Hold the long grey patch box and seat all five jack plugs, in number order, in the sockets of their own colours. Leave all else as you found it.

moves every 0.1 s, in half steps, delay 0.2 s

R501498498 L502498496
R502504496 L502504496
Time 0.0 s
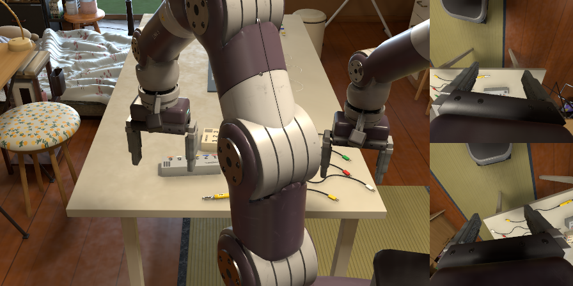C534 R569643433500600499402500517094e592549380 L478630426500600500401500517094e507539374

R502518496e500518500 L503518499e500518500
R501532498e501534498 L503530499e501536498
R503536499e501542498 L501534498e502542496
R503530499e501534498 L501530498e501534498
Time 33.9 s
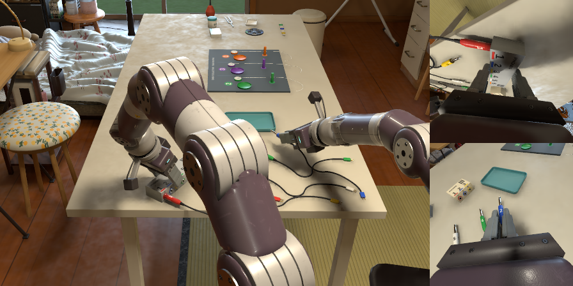C534 R547672514451554568581499559011e591611414 L473677477528587541417500556050e484583409

R436450427498488499500
R434456426498488499500
R432462425497486501500
R431480422499486502500
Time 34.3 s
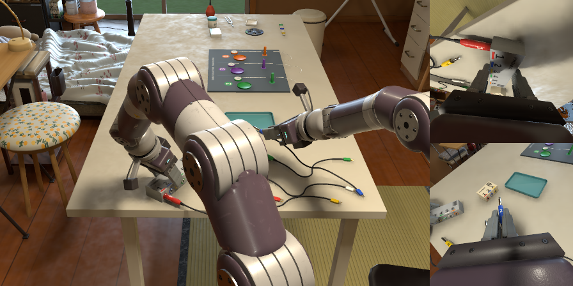C534 R534661500446555564576499565011e586593407 L473677477528587541417500556050e484583409

R431500422500486500500
R432522425500486500500
R433540428500488500500
R436548431500488500500
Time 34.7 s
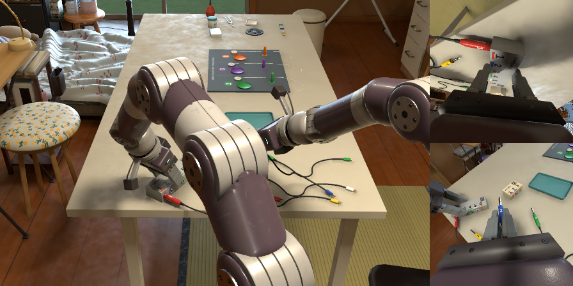C534 R518656484440555558569499572011e579585400 L473677477528587541417500556050e484583409

R440550433498488499500
R440548431500488500500
R443548434500490500500
R451546453500492500500
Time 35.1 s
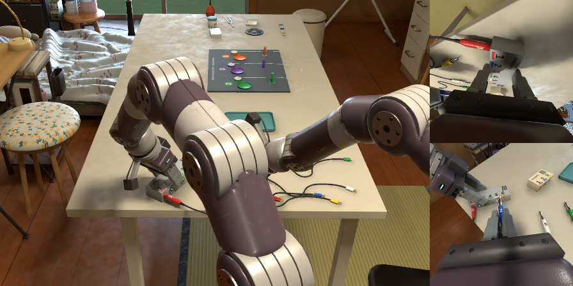C534 R504667469435556552562499578011e571589396 L473677477528587541417501556050e485583409

R460540472499494502500
R469534491
R479528504
R491514507
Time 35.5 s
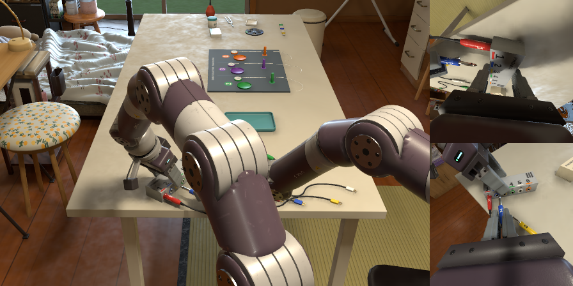C534 R492677458432556548557500582011e563596393 L473677477528587541417500556050e485583409

hold
R503498499
hold
hold
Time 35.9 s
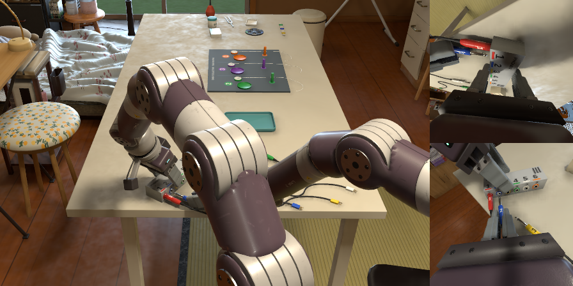C534 R489681459431555547557500582011e562601394 L473677477528587541417501556050e485583409

hold
R501494498502498501500
R500490500503498503500
R497492501
R496496500501500503500
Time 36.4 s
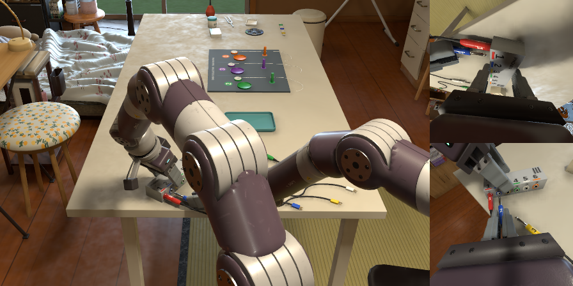C534 R489681459431555547556500583011e562601394 L473677477528587541417500556050e485583409

R493498501
R491498505
R491498507
R488496508
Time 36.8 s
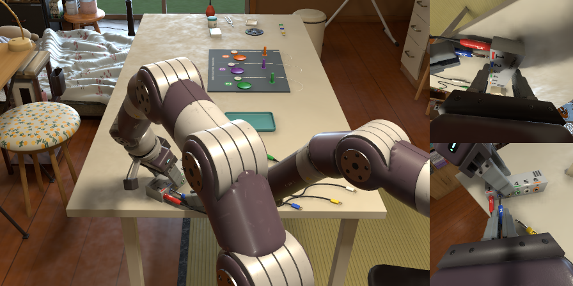C534 R488680460430553547556500583011e561602394 L473677477528587541417500556050e485583409

R486496507
R485498509
R483496510502502501500
R480496511
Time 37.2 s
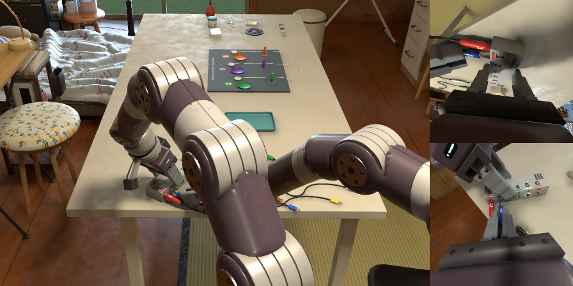C534 R485681462430553547556500583011e560605395 L473677478528587541417500556050e485583409

R480494511
R477494512
R477494514
R480494511
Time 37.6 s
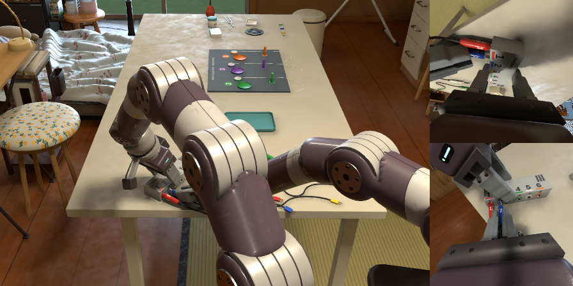C534 R482681464431554548557500582011e559608395 L472677478527587543417498556050e485583409

hold
R489492504
R489492504503502503500
hold
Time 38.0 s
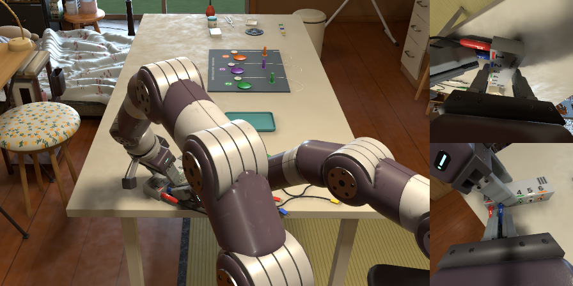C534 R480681466431555548557500582011e558611395 L472677479526587543417497556050e485583409

hold
hold
R499492497503498503500
R508494491
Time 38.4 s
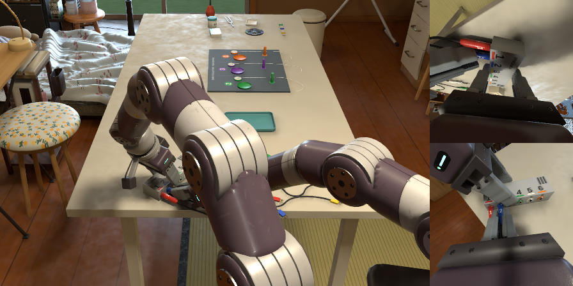C534 R480681466432555548558500582011e558611395 L472677479526587543417496556050e485583409

R511494490503498503500
R512496492
R509496495
hold
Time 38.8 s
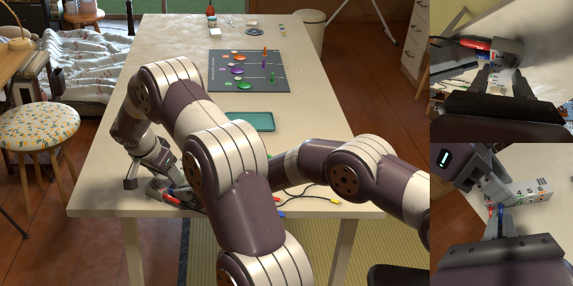C534 R481681465431554548557499582011e559609395 L473677478528587542417500556050e485583408

hold
R501498498500500500510
R500496500500500500504
R505482493
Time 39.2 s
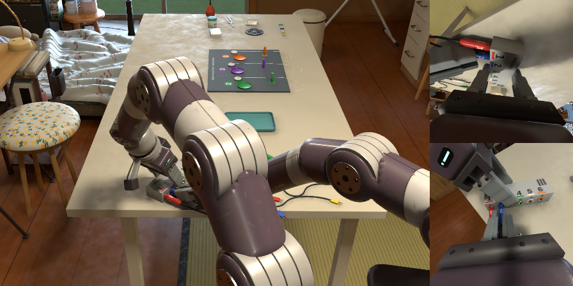C534 R482681464430553548556499583011e559608395 L473677477529587541417501556050e485583409

R514468488500498500500
R528466490500494500500
R544466495498488499500
R566466498499478497500
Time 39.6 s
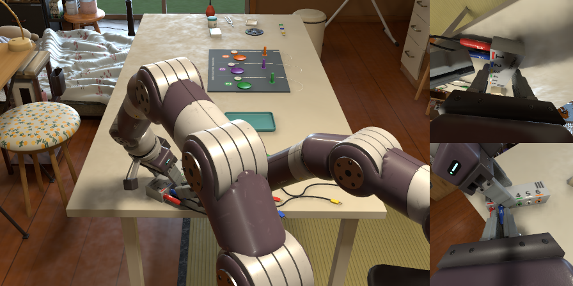C534 R483677464430553548556499583015e560604395 L473677477529587541417501556050e485583409

R584470501499472497525
R593480501497468497500
R595492502496466494500
R592500503498468495500
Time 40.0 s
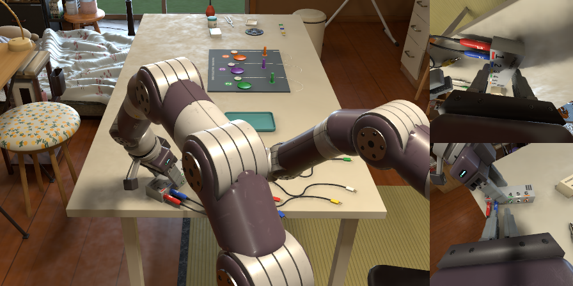C534 R494670464425554539546499589016e570594398 L473677477529587541417501556050e485583409

R587508500497470497500
R570506500497476497500
R550504500499482497500
R527504498
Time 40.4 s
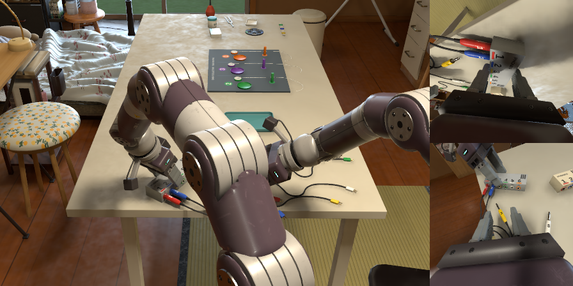C534 R515669465419556518521499598040e583592405 L473677477528587541417501556050e484583409

hold
hold
hold
hold
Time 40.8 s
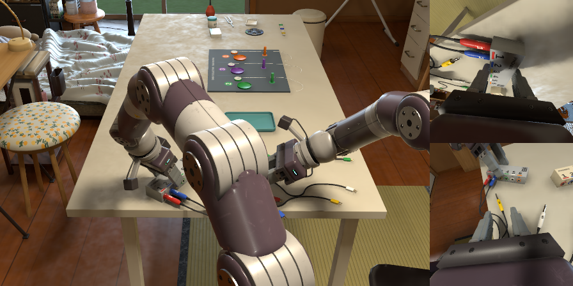C534 R522670465419557511514499599040e587594407 L473677477528587541417501556050e484583409

R483508499500498500490
R463518499
R452526501500498500500
R447530501500496500500
R460530502
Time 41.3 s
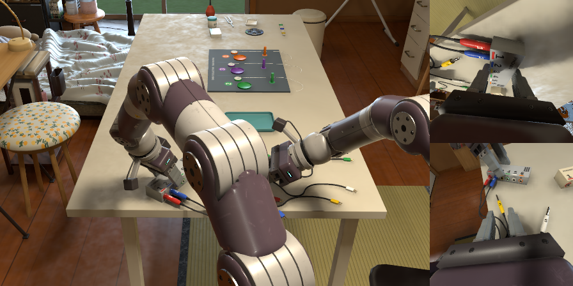C534 R518672465419558510512500599030e585597408 L473677477528587541417501556050e484583409

R475526502
R487524501
R492524499
R497514497
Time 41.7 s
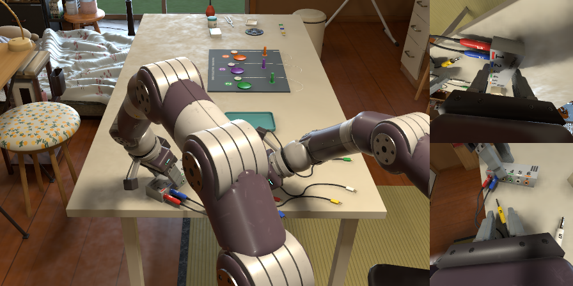C534 R509679466419558508510500599030e579607409 L473677477529587541417501556050e484583409

R501502498
hold
R503500499500500500470
hold
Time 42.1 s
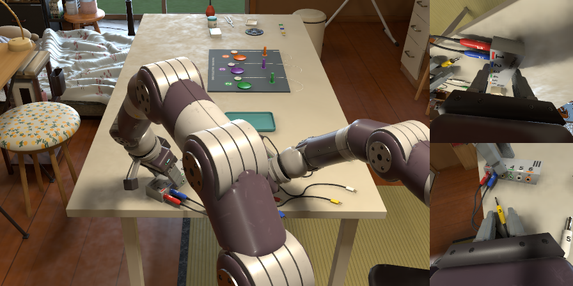C534 R508682466419558509510500599030e579610409 L473677477528587541417501556050e484583409

hold
hold
hold
hold
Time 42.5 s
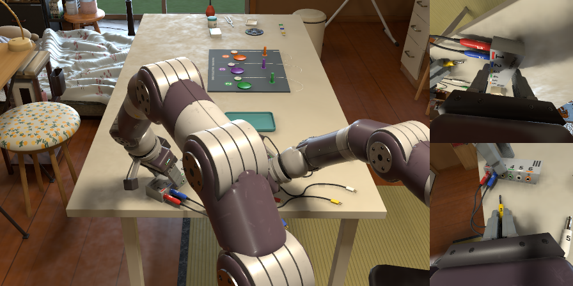C534 R508682466419557508510500599011e579610409 L473677477528587541417500556050e484583409

R493484497500508500500
R485472496502518501500
R478476491502524501500
R474486484500528500500
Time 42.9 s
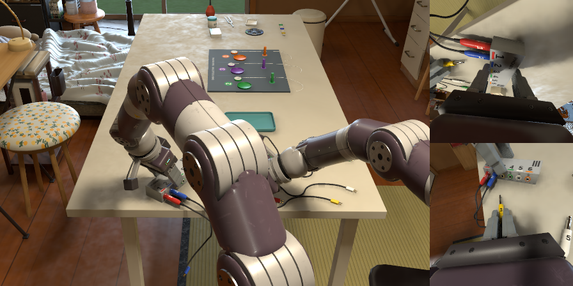C534 R507681466419557510513500599011e578609408 L473677477528587541417501556050e484583409

R472494484500532500500
R472498484500532500500
R471502487501532498500
R469504491501530498500
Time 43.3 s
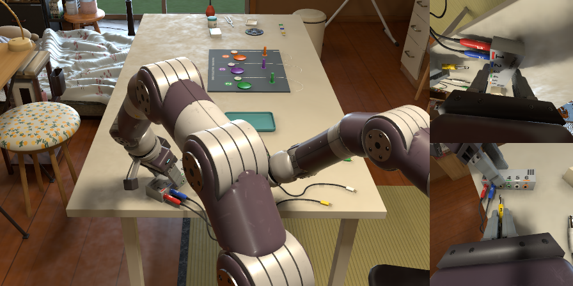C534 R502678464422557525530500595011e573600403 L473677477528587541417501556050e484583409

R473508502500524500500
R478508510500518500500
R488504508500510500500
R497500503
